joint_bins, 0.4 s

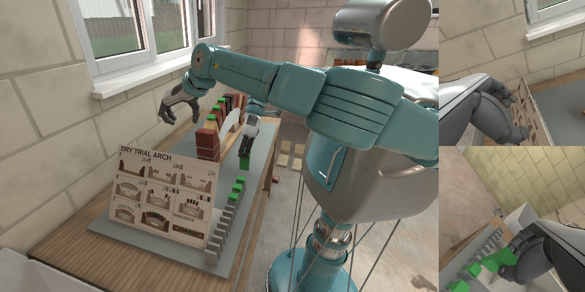R joints 93 46 -90 134 63 -57 24, 380 -63 285, 19 -3 -98, 37 93 5, 25, tips 15 27 124, 21 66 125, 4 67 125. L joints 120 24 -100 80 98 -53 56, 579 13 458, -7 -39 -92, -98 19 -1, 50, tips 15 -15 124, 21 -79 125, 4 -79 125. Torso joints 365. Base. Camera 500 610 709, -3 -86 -50, -100 5 -2

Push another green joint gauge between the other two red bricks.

160 171 158 157 195 119 107 25 128 128 128 128 129 128 128 128 128 129 131 125 141 121 131 139 132 128 128 128 128 128 128 128 128 128 128 128 128 128
